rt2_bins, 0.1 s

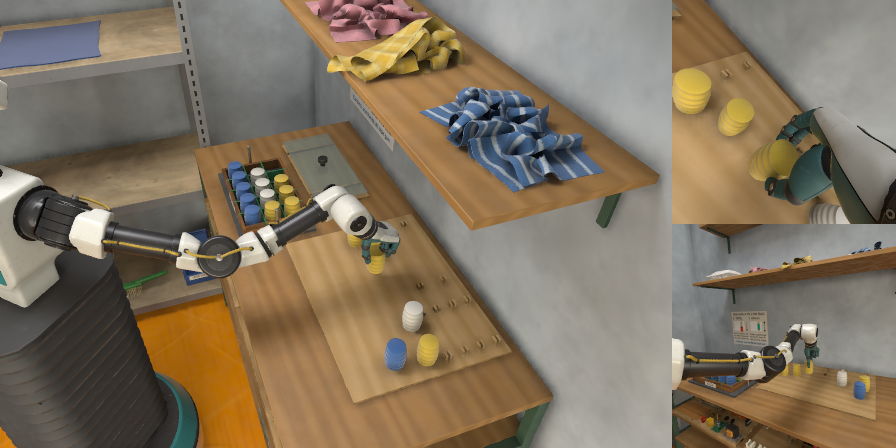R 446 -759 112, 0 0 -100, 86 -51 0, 44, tips 15 15 124, 24 75 125, 6 72 125, -10 42 56, -22 42 51. Base. Camera -552 -1086 1116, 69 31 -65, 41 -91 0

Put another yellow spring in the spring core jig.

0 136 142 135 128 128 131 178 128 128 128 128 128 128 128 128 128 128 128 128 128 128 128 128 128 128
